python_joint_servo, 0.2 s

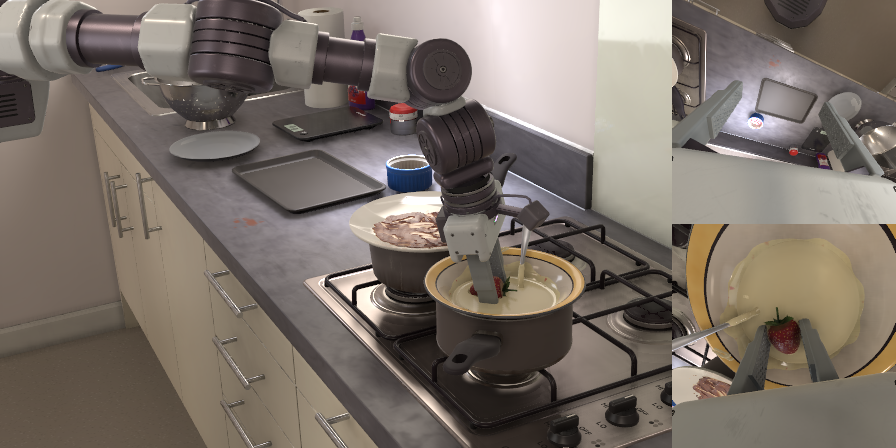R joints 95 55 -120 43 -59 23 -50, 569 -603 95, 23 1 -97, -69 -70 -17, 37. L joints 158 12 -126 111 -47 56 -162, 398 62 420, 0 0 -100, -14 99 0, 104. Torso joints 840. Camera -22 -1544 657, 35 86 -38, 91 -40 -6
right.servo_j([1.655, 0.961, -2.090, 0.742, -1.036, 0.400, -0.867])
right.gripper.move(0.037)
left.servo_j([2.765, 0.214, -2.194, 1.940, -0.823, 0.970, -2.836])
left.gripper.move(0.104)
torso.move(0.840)

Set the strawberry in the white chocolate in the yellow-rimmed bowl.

right.servo_j([1.659, 0.968, -2.088, 0.751, -1.038, 0.394, -0.868])
right.gripper.move(0.035)
